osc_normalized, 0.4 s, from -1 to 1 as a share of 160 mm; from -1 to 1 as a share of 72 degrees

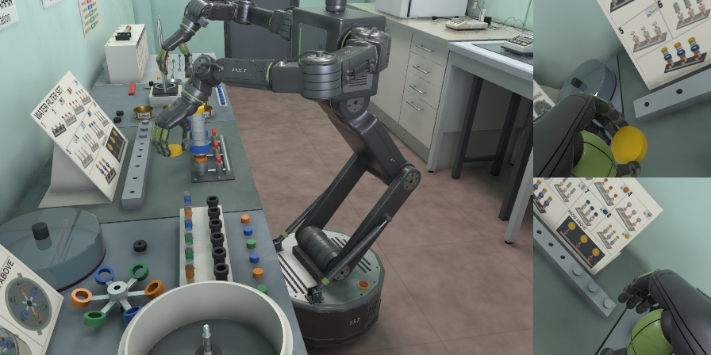R 445 -351 1014, 0 0 -100, 100 -1 0, 61, tips 15 9 124, 21 85 126, 4 85 126, -12 85 122, -28 87 109. L 592 140 936, 0 0 -100, -100 1 0, 39, tips 15 -20 124, 21 -75 126, 4 -73 125, -12 -67 121, -28 -69 110. Base. Camera 822 1194 1409, -38 -80 -47, -90 43 1

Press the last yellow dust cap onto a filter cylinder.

[0.000, 0.000, 0.000, 0.000, 0.000, 0.000, -0.27, 0.000, 0.000, 0.000, 0.000, 0.000, 0.000, 0.000, 0.000, 0.000, 0.000, 0.000, 0.000, 0.000, 0.000, 0.000, -0.355, -0.381, 0.260, 0.000, 0.000, 0.000, 0.49, 0.000, 0.000, 0.000, 0.000, 0.000, 0.000, 0.000, 0.000, 0.000, 0.000, 0.000, 0.000, 0.000, 0.000, 0.000, 0.000, 0.000, 0.000]
